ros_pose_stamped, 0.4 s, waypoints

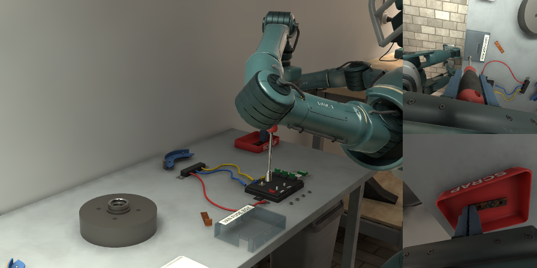R 649 -345 27, 17 -3 -98, 14 99 0, 2. L 291 244 311, 0 0 -100, 99 -12 0, 34. Base. Camera -286 1294 652, 57 -76 -31, -80 -60 2
right_pose: {position: {x: 0.6491, y: -0.3451, z: 0.0274}, orientation: {x: 0.071, y: 0.994, z: -0.009, w: 0.087}}
right_gripper: {position: 0.0017}
left_pose: {position: {x: 0.2913, y: 0.2439, z: 0.3106}, orientation: {x: -0.750, y: -0.662, z: -0.001, w: 0.002}}
left_gripper: {position: 0.0336}
base: {forward: 0.0000, left: 0.0000, turn_left: 0.000}

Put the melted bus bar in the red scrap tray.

right_pose: {position: {x: 0.6495, y: -0.3449, z: 0.0228}, orientation: {x: 0.071, y: 0.994, z: -0.008, w: 0.087}}
right_gripper: {position: 0.0000}
left_pose: {position: {x: 0.2910, y: 0.2439, z: 0.3111}, orientation: {x: -0.750, y: -0.662, z: -0.001, w: 0.002}}
left_gripper: {position: 0.0000}
base: {forward: 0.0000, left: -0.0001, turn_left: 0.000}
